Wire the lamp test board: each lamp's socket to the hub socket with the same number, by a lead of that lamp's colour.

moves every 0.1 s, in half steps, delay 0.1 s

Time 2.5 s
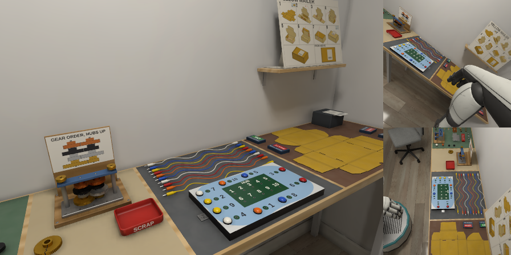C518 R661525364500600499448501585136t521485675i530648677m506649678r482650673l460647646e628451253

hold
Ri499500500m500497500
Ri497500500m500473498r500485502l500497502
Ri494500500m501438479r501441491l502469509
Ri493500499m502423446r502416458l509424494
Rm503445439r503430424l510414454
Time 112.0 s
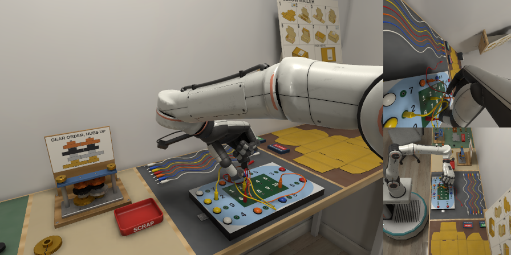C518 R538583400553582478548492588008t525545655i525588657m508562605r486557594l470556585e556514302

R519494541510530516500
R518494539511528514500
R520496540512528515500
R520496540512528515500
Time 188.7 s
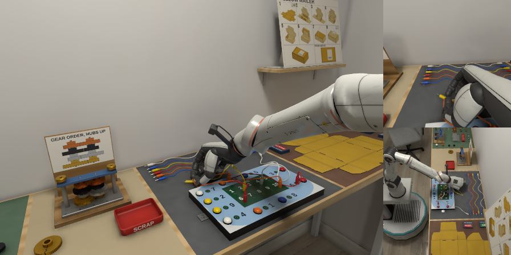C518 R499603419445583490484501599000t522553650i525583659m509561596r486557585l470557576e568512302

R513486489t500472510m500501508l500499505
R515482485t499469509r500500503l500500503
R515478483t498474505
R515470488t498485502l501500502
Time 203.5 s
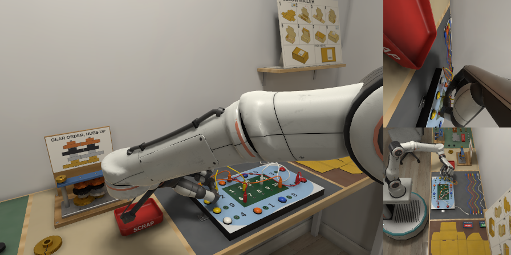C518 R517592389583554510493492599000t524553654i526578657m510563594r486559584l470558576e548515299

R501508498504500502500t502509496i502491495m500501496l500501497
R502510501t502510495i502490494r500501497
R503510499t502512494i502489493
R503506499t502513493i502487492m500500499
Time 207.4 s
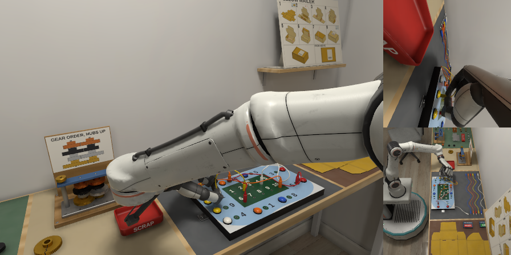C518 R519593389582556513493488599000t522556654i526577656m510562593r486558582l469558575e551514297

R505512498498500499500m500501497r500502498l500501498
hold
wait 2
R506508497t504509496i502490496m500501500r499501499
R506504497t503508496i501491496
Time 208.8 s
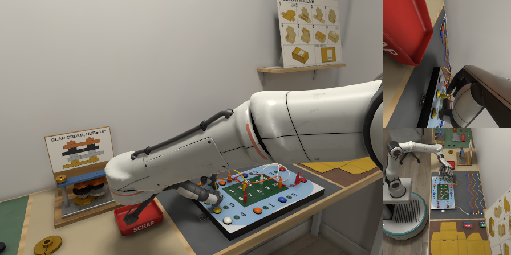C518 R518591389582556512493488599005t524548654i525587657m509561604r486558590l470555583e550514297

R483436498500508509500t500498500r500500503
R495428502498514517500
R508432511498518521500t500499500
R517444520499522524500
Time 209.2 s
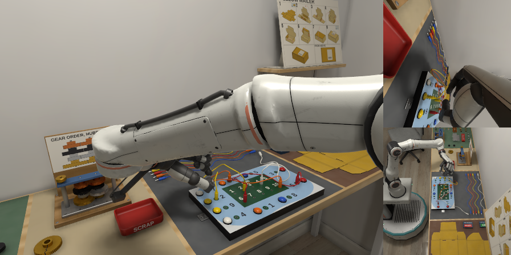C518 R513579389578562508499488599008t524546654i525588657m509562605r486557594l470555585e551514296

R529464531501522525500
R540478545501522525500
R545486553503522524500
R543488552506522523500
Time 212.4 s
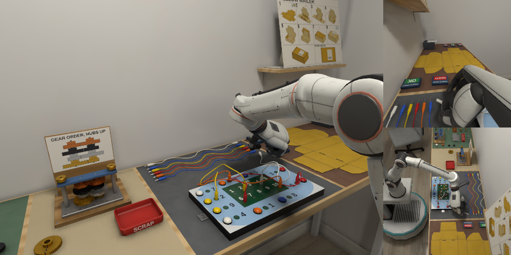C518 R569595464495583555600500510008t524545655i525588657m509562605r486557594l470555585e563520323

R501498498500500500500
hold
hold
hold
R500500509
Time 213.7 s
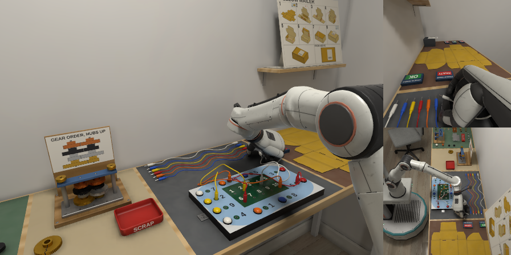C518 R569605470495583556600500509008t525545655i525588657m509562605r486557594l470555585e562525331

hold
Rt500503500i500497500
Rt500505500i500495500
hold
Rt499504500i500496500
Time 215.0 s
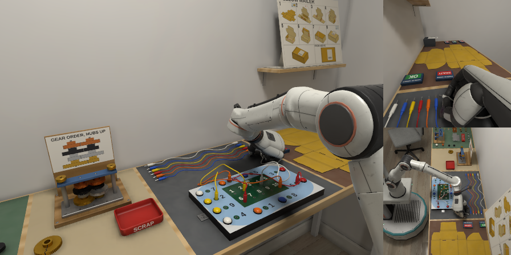C518 R569605470495583556600500509000t525553654i526579657m509562605r486557594l470555585e562525331

Rt500505498i501495497l501501496
Rm500500495r500500496l501501496
Rm500500495r500500496l501501496
Rr500500496
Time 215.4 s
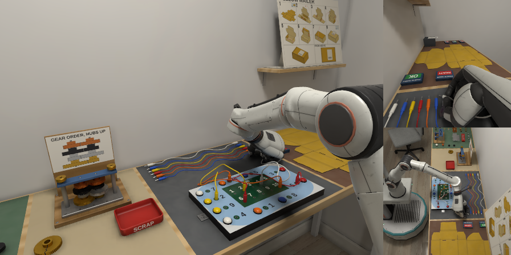C518 R569605470495583556600500509000t525553654i526578656m509562600r486557589l470556580e562525331

Rm500500496r500501496l500501497
Rm500500496r500501496l500501497
hold
R501502498500498500500m500500496r500501496l500501497
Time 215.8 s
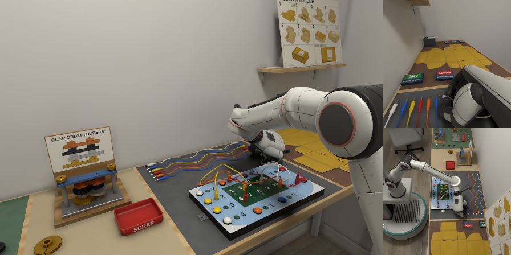C518 R569605470495583556600500509000t525553654i526578656m509562595r486558584l470558576e562525331

R501498498496496498500m500501496r500501496l500501497
R501490498492492498500
R502478496488484498500i501496499m500502498r499502498l500501498
R500466491481478497500t500502500i500498500m500501499
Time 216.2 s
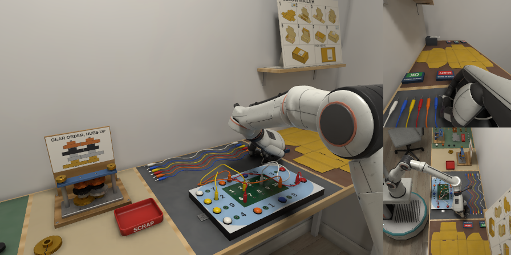C518 R569604470493585552599500514000t525553654i526578656m509563590r486559580l469559573e562525331

R492460476478474495500m500500501r499501501l500500501
R484460460477472493500m500499503r500500503l501499503
R478458446477472493500t501503499m500499504r500499503l501498503
R475460440477474493500i501497499l501499502
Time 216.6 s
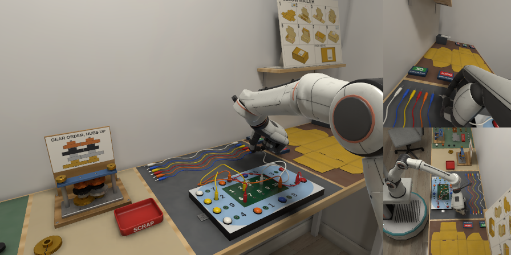C518 R567597463488593535594500533000t525553654i526578657m509563592r486560582l469559574e564522326

R472460436478474491500i501496498
R471460435477472488500t501504498m500500499r500501499l500501499
R471460435478472486500t501505498i501495498m500501497r500501498l500501498
R472462436478474486500i501495497r500501497
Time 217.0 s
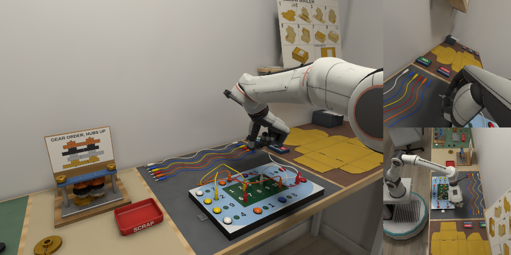C518 R560588448491598516586499552000t525553655i526577657m509563593r486560583l469558575e565517317

R472464436478474486500t501506497i501494497m500501497r500501497l500501498
R472466436481474485500
R471468435481472484500
R471472435481474484500
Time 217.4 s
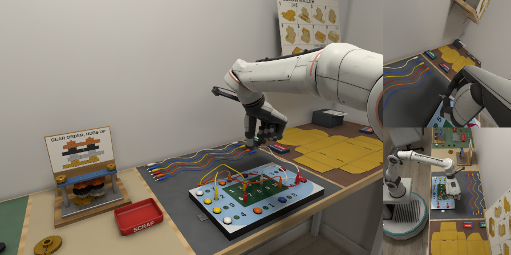C518 R555581434500600501573499568000t525553655i527577657m509564589r486561580l468560572e565514309

R471476435482474482500
R471478435483472480500
R471482435483474480500
R471484435483474480500
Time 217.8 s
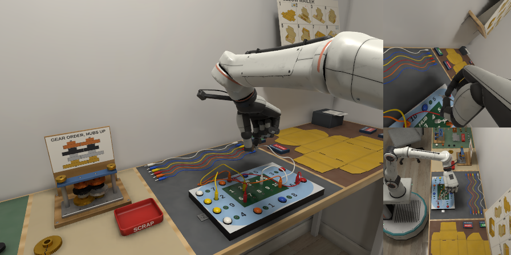C518 R549576419516598490558499582000t525553655i527577657m509564589r486561580l468560572e565512302

R470486432486474479500
R469490434487474477500
R471494435490474477500
R471496435490474477500
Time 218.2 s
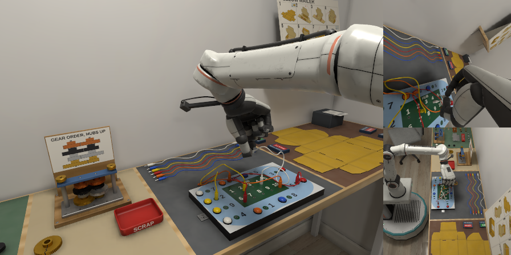C518 R543573405534593486540499592000t525553655i527577657m509564589r486561580l468560572e566511294

R470498432490474477500
R469502434491474478500
R471504435494474477500
R470504432494474477500
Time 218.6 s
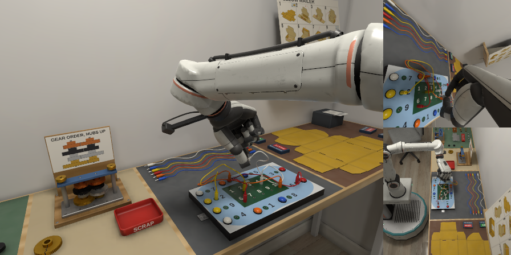C518 R537573391553584490520499598000t525553655i527577657m509564589r486561580l468560572e569510288

R470504432494474477500
R471504435497474476500
R473512439497476476500
R477520445499476477500
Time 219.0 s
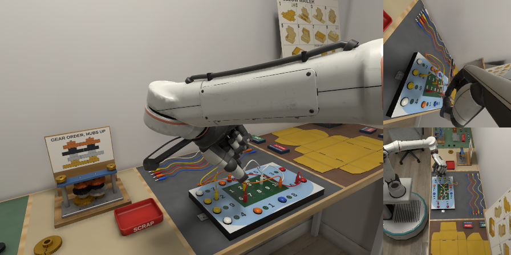C518 R531573377569572501499499600000t525553655i527577657m509564589r486561580l468560572e573510283

R483538460500476478500
R490552477501480480500
R497556489499484484500
R499552497499486488500i500496498
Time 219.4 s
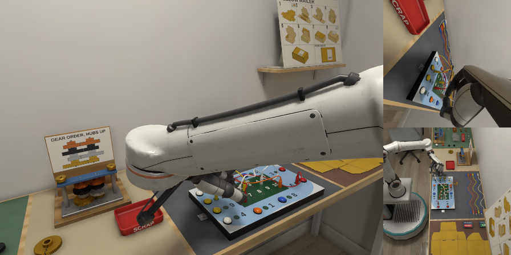C518 R528581370579560515482499598000t525553655i527577657m509564589r486561580l468560572e574510282

R502536501501490494500i500495498
R502522501502494496500i500496498
R502510501t502505497
Rt501503499i500498499m500500501r499500501l501499501
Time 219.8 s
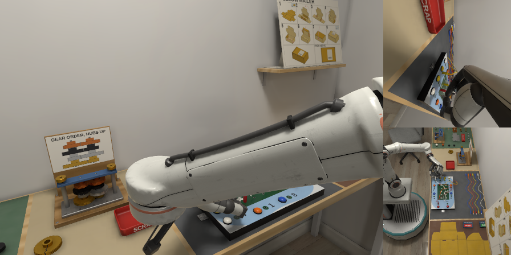C518 R528588371581555520476500597000t525554655i526577657m509564589r486561580l468560572e572510283

Rm500499503r500499502l501499502
R501498498m500499504r500499503l501498503
Rm500499504r500499503
hold
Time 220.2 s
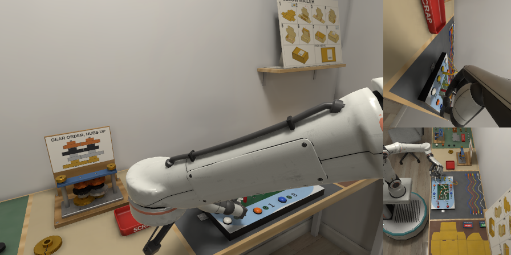C518 R528588371581555520476500597000t525553655i526577657m509563592r486559582l469558575e572510283

hold
R504502502496500498500
R504506502493500496500
R504508502493500496500
R504508502495500497500
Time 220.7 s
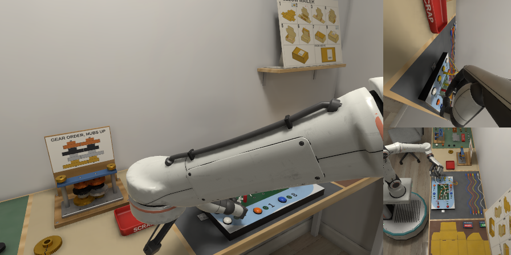C518 R528589371582555519476503597000t525553655i526578657m509562594r486559584l469558575e572510283

R502508501496500498500
R502508501
R502510501
R503510499
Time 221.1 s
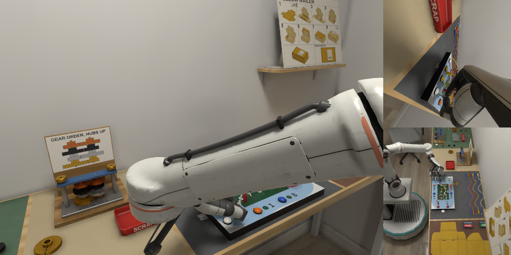C518 R529591371583554517476506597000t525553655i526578657m509562594r486559584l469558575e570510284

hold
hold
hold
R502500501
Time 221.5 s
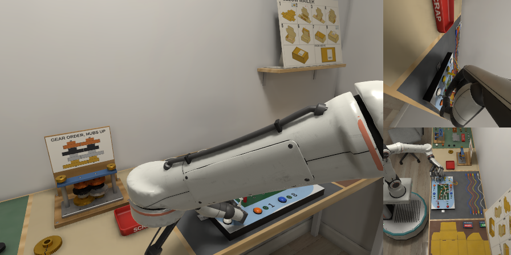C518 R529592371583554517476506597000t525553655i526578657m509562594r486559584l469558575e570510284

hold
hold
hold
R499500497510500503500t501505498i501496498m500500501l501500501
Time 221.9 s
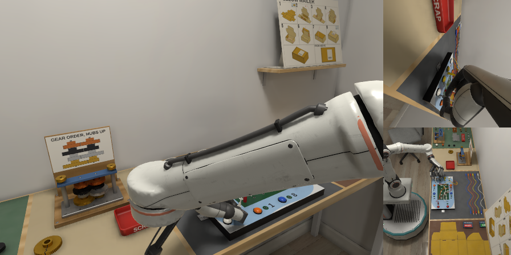C518 R529592371582554517476506597000t525554655i526578657m509562594r486559584l469558575e570510284

R498500495519500507500t501507496i501493496m500501499r500501499l501501500
R498500495520500508500t501508496m500501497r500501497l501501498
R499500497519500507500t502510495i502491495
R499504497512500504500t502511494i502490494m500501497r500501497l500501498
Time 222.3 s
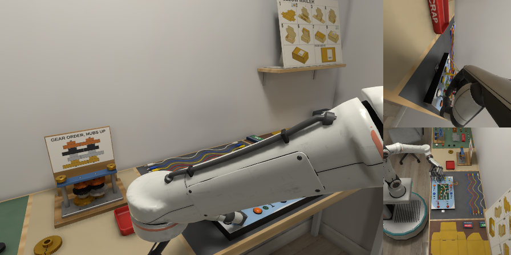C518 R528592370580555523476494597000t525554655i526578657m509563593r486560583l469558575e571510283

R501508498t502513493i502488493
R502510501t502514493i502487493l500501499
R502510501500500500500t503515492i503485492m500500499
R502506501t503514493i503487493r499501499
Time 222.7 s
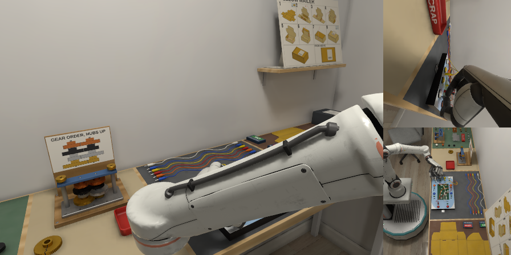C518 R528594370579555526476489596000t525554654i526578657m509564590r486561580l469559573e571510283

Ri503486492
Rt503515492i503485491
hold
hold
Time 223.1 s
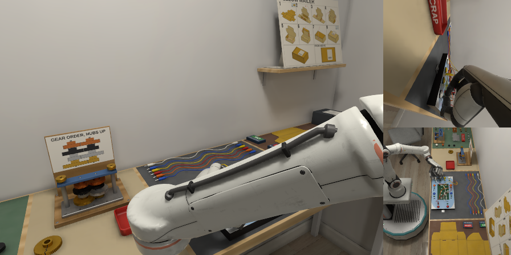C518 R528594370579555527476488596000t524554654i527578657m509564589r485561580l469560572e571510283

R503500499t502508497i501492496
Rt501500500i500499500
R502498501t500499500i500501500
R502496501t500498500i500502500
R506492501t500497500i500503500
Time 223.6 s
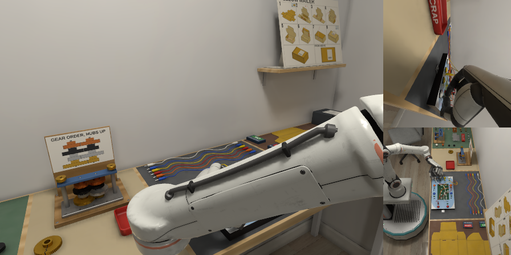C518 R528594370579555527476488596000t525554655i527578658m509564589r485561580l469560572e571510283

R509486500499500502500t500497500i500503500
R509486500t500496500i499505500m500499506r500497504l501497503
R508488502501500503500t500498500i499504499m500499508r500498504l500498504
Rm500499508r500497509l501497508
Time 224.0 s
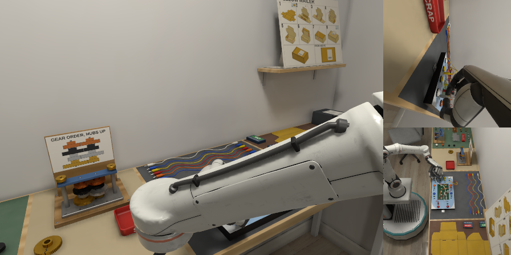C518 R529592370579556526476489596001t524550655i527582657m509564590r485560581l469559573e573510282

Rm499500508r500500506l500499505
Rm499499507r500499504
Rt500506500i500495500m500499507r500499506l501499505
Rt500505500
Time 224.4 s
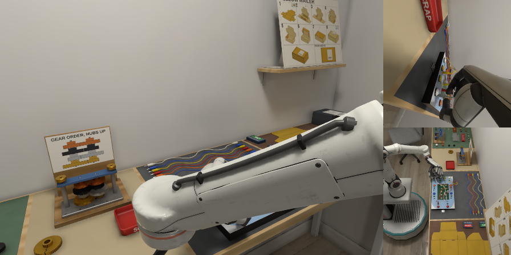C518 R529591371578556527476488596003t524549655i526585657m509562602r486558589l469556580e574510282

Rt500505500i500495500m500500502
Rt500503500i501495500
Rt500503500i501495500
Rt500500499i500498499
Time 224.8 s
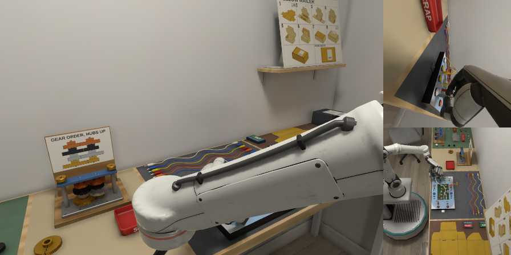C518 R529591371578556527476488596000t524554655i526580657m509561605r486557594l469555585e574510282

Rt501504497i501496497m500500497r500501497l501501498
Rt501508495i501492495m500499495r500500496l501501496
Rt502509495i502491495r500500496
Rt501510496i501490495m500500495r500500496l501501496
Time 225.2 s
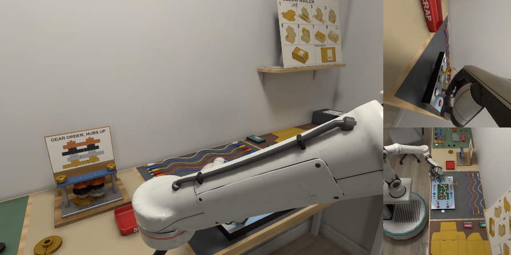C518 R529591371578556527476488596000t524555654i527578656m509561603r486558592l470556583e574510282

R502502501t502510495i502490495m500500495r500500496l501501496
R503506499t502511495r500501496
R503510499i502490495m500500496r500501496l500501497
R504514500m500500496r500501496l500501497
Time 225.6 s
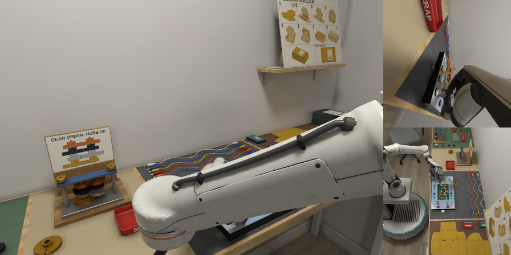C518 R529591371578556527476488596000t524555654i527577656m509561597r486557587l470557578e574510282

R505516498498500499500m500500496r500501496l500501497
R505518498t503511495m500501496r500501496l500501497
R505514498
Rm500502498r499502498l500501498
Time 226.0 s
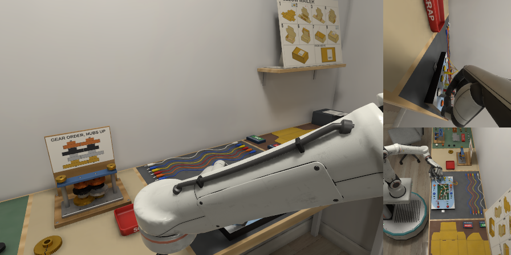C518 R529593371578557527476488596000t523556654i526577656m509561592r486559582l469558574e574510282

hold
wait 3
R505508498t503509496i502491495m500501499r500501499
R505504498t503508497i502491496
R505502498t503504498i501495498m500500503r500499502l501499502
